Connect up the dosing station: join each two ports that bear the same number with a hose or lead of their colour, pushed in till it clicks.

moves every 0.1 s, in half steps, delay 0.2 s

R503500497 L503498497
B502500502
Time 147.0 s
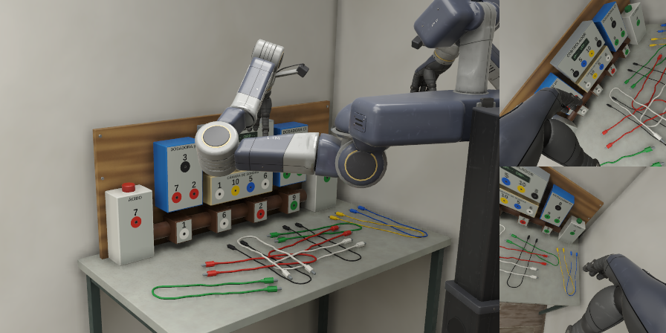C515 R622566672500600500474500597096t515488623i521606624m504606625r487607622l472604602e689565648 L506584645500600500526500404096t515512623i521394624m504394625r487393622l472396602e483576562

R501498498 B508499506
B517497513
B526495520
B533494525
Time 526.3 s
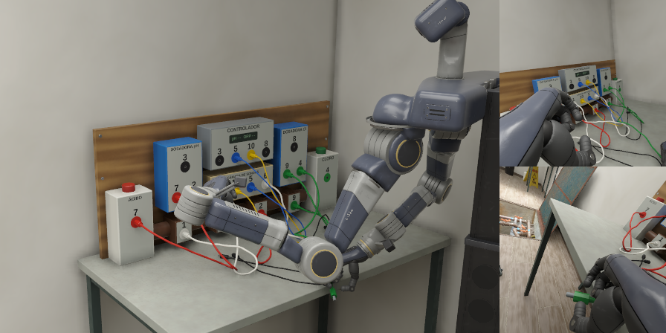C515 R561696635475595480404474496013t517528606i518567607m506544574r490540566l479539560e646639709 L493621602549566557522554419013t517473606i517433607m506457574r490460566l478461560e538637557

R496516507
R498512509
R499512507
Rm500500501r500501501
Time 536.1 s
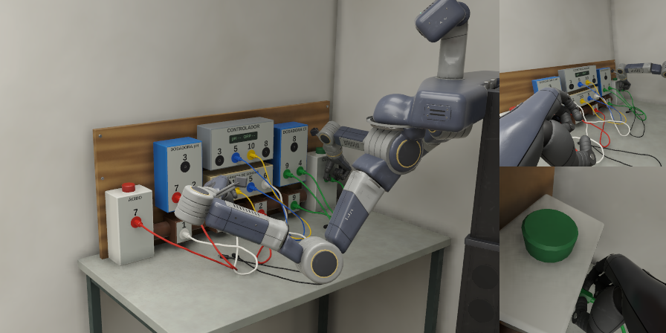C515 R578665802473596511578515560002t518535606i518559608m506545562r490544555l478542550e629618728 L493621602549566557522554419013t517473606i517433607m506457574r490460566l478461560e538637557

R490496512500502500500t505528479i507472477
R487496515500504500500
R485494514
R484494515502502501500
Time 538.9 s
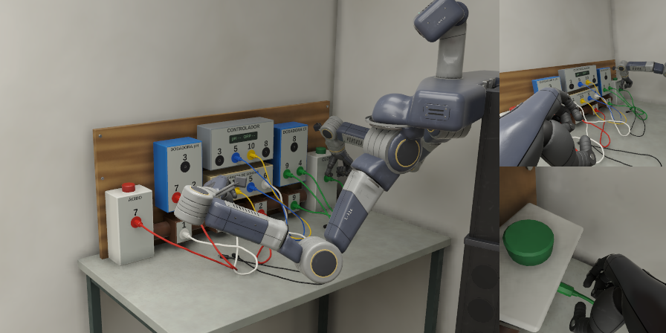C515 R584658794474596512581515556013t517527606i517567608m506543574r490541564l478540557e637621727 L493621602549566557522554419013t517473606i517433607m506457574r490460566l478461560e539637557

R550490438
R528494464r500499501l501499501
R510498485
hold
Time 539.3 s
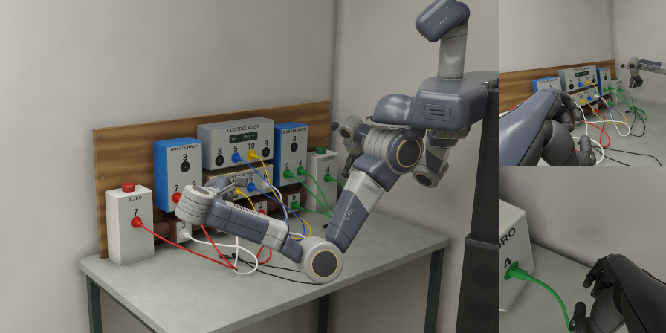C515 R595655781474596512581515556013t517527606i517567608m506543574r490541565l478540559e648630719 L493621602549566557522554419013t517473606i517433607m506457574r490460566l478461560e539637557

hold
hold
Lt501501502i500499503
Lt501507510i498490512
Lt500521517i497475517
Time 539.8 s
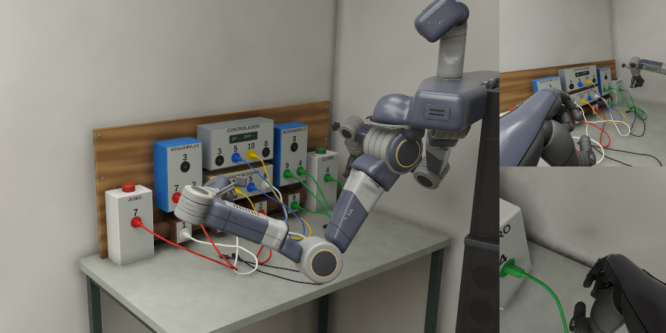C515 R595655780474596511581515556013t517527606i517567608m506543574r490540566l479539560e648630719 L493621602549566557522554419013t517473606i517433608m506457574r490460566l478461560e539637557

Lt499532515i498467512
Lt500531507i500474504
Lt498519500i501486499
Lt498508498
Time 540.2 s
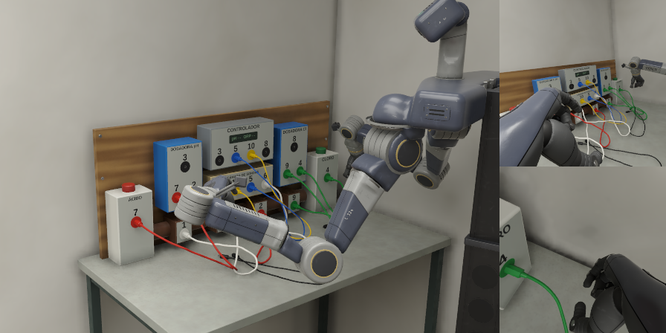C515 R595655780474596511581515556013t517527606i517567608m506543574r490540566l479539560e648630719 L493621602549566557522554419062t517504625i514398625m506457574r490460566l478461560e539637557

hold
hold
L510508506497498500500t500494501i500506501e512506495
L523522517493496502500t500490502i500511502e529514488
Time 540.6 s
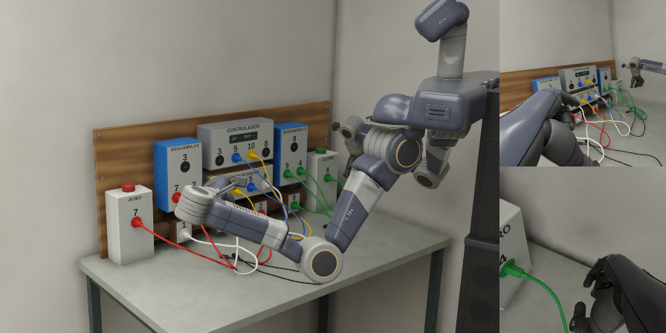C515 R595655780474596511581515556013t517527606i517567608m506543574r490540566l479539560e648630719 L493621602549566557522554419071t515512623i515394624m506457574r490460566l478461560e539637557

L541540532486492501500t500490501e550526485
L556556545482488500500i500507501e566534488
Re503494505 L567568554477488502500t500496500i500505500e579542509
L573574560475488502500t500495500i500504500e584544535
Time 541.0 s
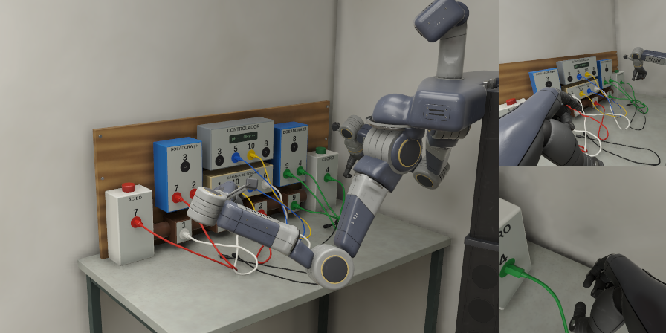C515 R595655780474596511581515556013t517527606i517567608m506543574r490540566l479539560e648630719 L501630608545572553527546415055t515501624i515405626m506457574r490460566l478461560e549642554

L574578564475486502500t500494500i500504500e588542551
L574578564476486500500t500495500i500504500
L573578562476488500500t500495500i500504500
L573578562473488501500t500495500i500504500
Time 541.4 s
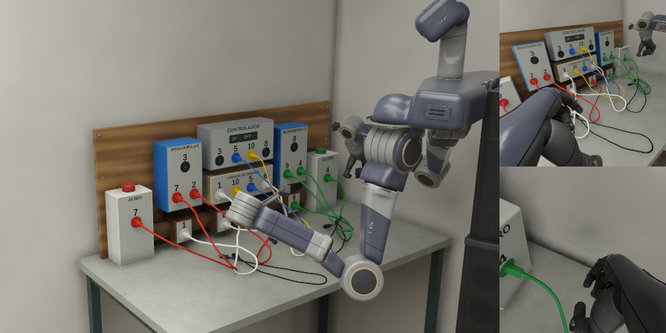C515 R595655781474596511581515556013t517527606i517567608m506543574r490540566l479539560e648629720 L516647622540581543536530411047t515495624i515411626m506457574r490460566l478461560e568651564

L573578562473488501500t500495500i500504500
L571578561473488501500t500496500i500504500
L565572556474490499500t500496500i500504500
L559564548477492499500t500496500i500504500
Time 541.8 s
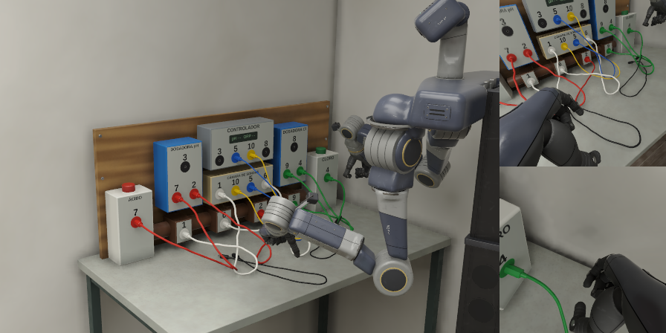C515 R595655781474596511581515556013t517527606i517567608m506543574r490540566l479539560e648629720 L532664635536588530544512411039t515490624i515416626m506457574r490460566l478461560e591653581

L542548534484494500500i500505500
L527530521490496499500t500497500i500505500
L512514508t500497500i500505500
L504504501t500496500i500505500
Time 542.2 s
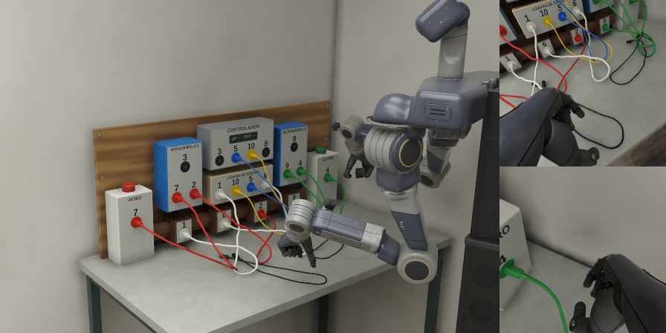C515 R595656781474596511581516556013t517527606i517567608m506543574r490540566l479539560e648629720 L542675644536591520548500412032t515486624i515422626m506457574r490460566l478461560e604649587

Lt500496500i500505500
Lt500496500i500505500
Lt500496500i500505500
Lt500496500i500506500
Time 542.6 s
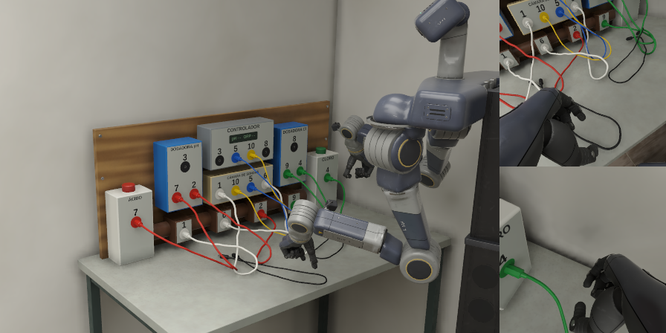C515 R595655781474596511581515556013t517527606i517567608m506543574r490540566l479539560e648629720 L542676644536591520548500412025t515482624i515427626m506457574r490460566l478461560e604649587

L500500494t500496500i500506500
L497500492t500496500i500506500
Lt500496500i500506500
Lt500496500i500506500
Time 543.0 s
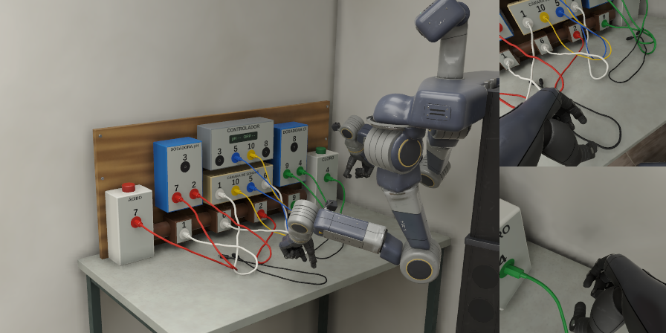C515 R595656781474596511581516556013t517527606i517567608m506543574r490540566l479539560e648629720 L542676644536591520548500412017t515477624i516434626m506457574r490460566l478461560e604649587

Lt500496500i500506500
Lt500495500i501506500
Lt500495500i501506500
Lt500495500i501506500
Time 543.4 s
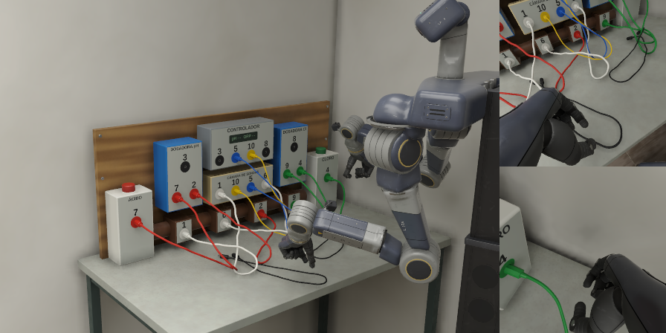C515 R595656781474596511581516556013t517527606i517567608m506543574r490540566l479539560e648629720 L542676643536591520548500412008t515472624i516441626m506457574r490460566l478461560e604649587

Lt499495500i500506499e495502490
Lt499495500e490506475
Lt500495500e486506467
Lt500495500i500501500e485506469
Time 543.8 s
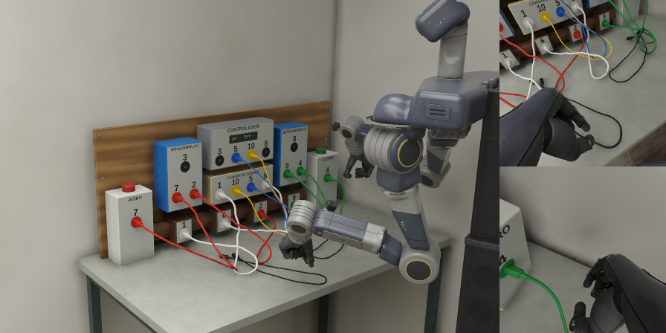C515 R595656781474596511581516556013t517527606i517567608m506543574r490540566l479539560e648629720 L542676644536591520548500412000t515466624i517449625m506457574r490460566l478461560e603650585

Lt500495500e487506473
Lt500495500e487504476
Le488502477
Lt502485494i503515494m500500499r500500499l501500499e488502480
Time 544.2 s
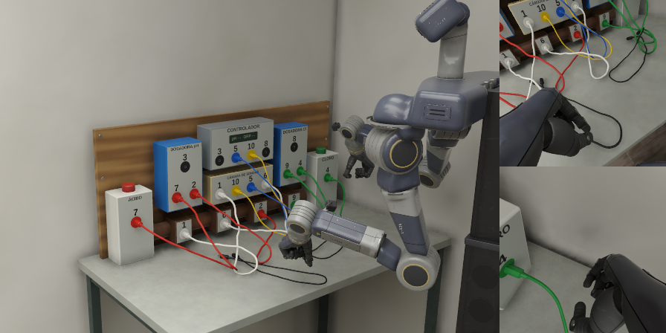C515 R595656781474596511581516556013t517527606i517567608m506543574r490540566l479539560e648629720 L542676643536591520548500412000t515461625i517448626m506457574r490460566l478461560e600651578

Lt502478491i504523490m500500497r500500497l501500497e489502482
Lt501488495i501513495e489502482
Lt500498499i498504499m500500497r500500497l501500497
Lt501499500i499499500m500500497r500500497l500500498e490502484
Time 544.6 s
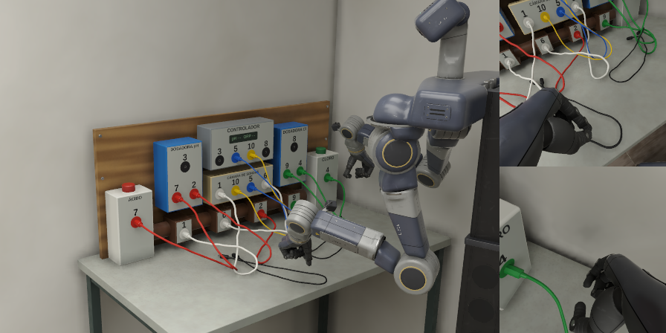C515 R595655781474596511581515556013t517527606i517567608m506543574r490540566l479539560e648629720 L542676643536591520548500412000t513459624i518451625m506457572r490460564l479461557e598651574

Li500499500r500499498l500499499
Lt501497499m500499500r500499500l500500501e487500484
Lt501497499i500498501m500500502r500499502l500500502
Lm500500503r500500503l500500502e487500484
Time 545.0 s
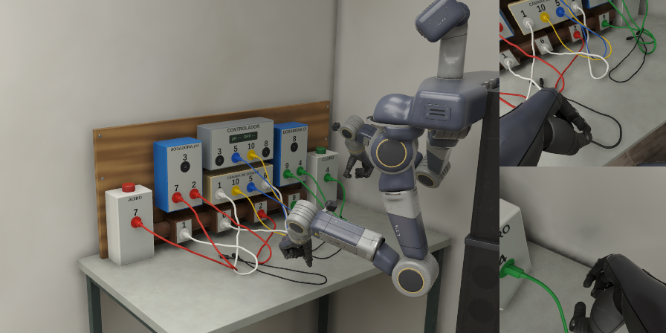C515 R595655781474596511581516556013t517527606i517567608m506543574r490540566l479539560e648629720 L541676643536591520548500412000t513462625i517451625m506456569r490460562l479460556e597651571

Lt501496499i500499500l500500502
L502502501t501494498i501503499m500500501r499500500l501500500e490500487
L503510505m500500498r500500498l500500499e493500486
L509520511t501497499i501500500m500500498
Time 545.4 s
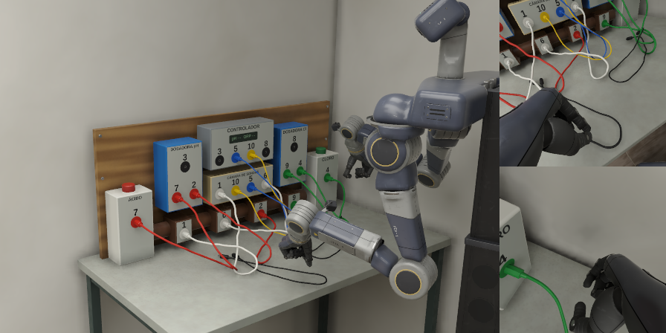C515 R595655781474596511581515556013t517527606i517567608m506543574r490540566l479539560e648629720 L541676643536591520548500412000t514461624i517450625m506457572r490460564l479461558e595651568

L513530516t501497499m500500499r500500499
L516536521m500500501r500500501
L516540521t501496499
L511540518
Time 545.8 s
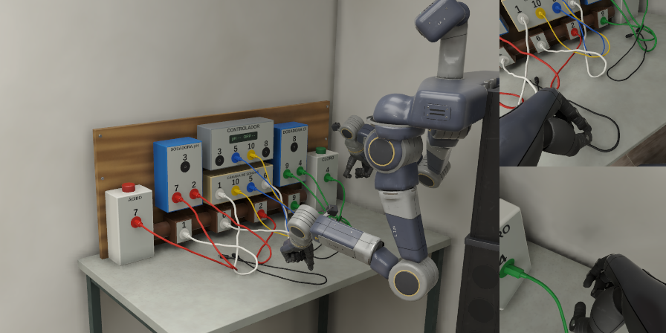C515 R595655781474596511581515556013t517527606i517567608m506543574r490540566l479539560e648629720 L544682647536591519548500412000t514461624i518450625m506457571r490460563l478461557e595651566

L509538511
L513532506
L525520508
L538510514502502501500t501495498i500501499l501500501
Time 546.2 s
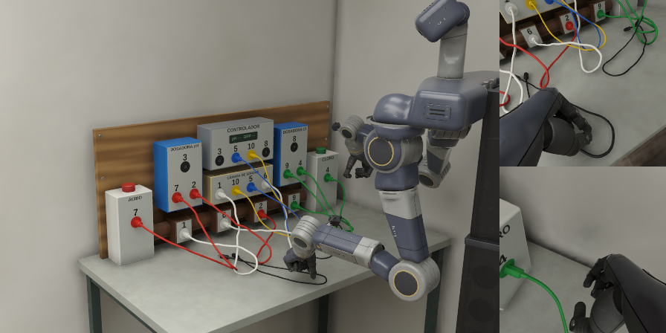C515 R595656781474596511581515556013t517527606i517567608m506543574r490540566l479539560e648629720 L546691651536591519548500412000t514461624i518450625m506456571r490460563l478461557e595651565

L550510519500504500500t503480491i503517491m500500499r500500499l501500500
L554510520t505465479i507534477m500500498r500499498l501500499
L556508521498504499500t510453463i513546458m500500497r500500497l500500498
L557508520t511456467i513546459m500500497r500500497l501500498
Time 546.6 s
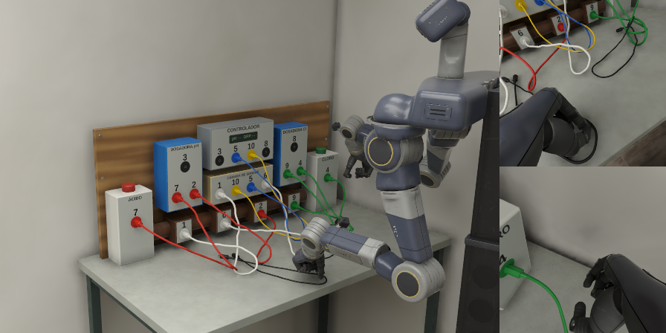C515 R595655780474596511581515556013t517527606i517567608m506543574r490540566l479539560e648629720 L555691655536591520547501412000t511456622i517450625m506456571r490459563l479461557e596650561

R501498498 L554502523500502500500t512469476i507525475m500500497r500500497l501499498
L552498526502502501500t510476483i501506496m500499498r500500497l501499498
L552498531t504523513i493468522m500501501r500500499l500500499
L555498537501502498500i494468520m500504507r500501507l500501506
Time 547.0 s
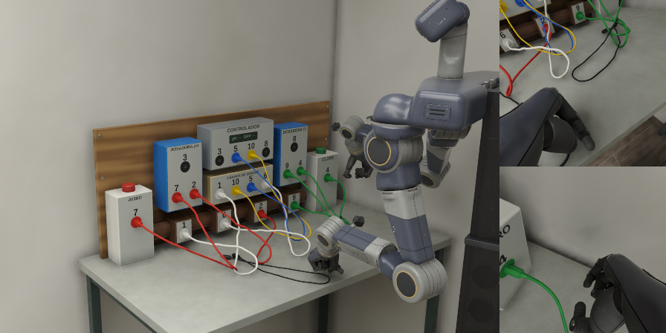C515 R595656781474596511581515556013t517527606i517567608m506543574r490540566l479539560e648629720 L567692660536592518545500411000t511438611i523480606m506452567r490459559l479460554e596649559

L554498541501504498500t504522510i496472514m500505506
L556502540t504515506
L557506538t504512504l500500501
L558506539498502499500t504512504i500487505
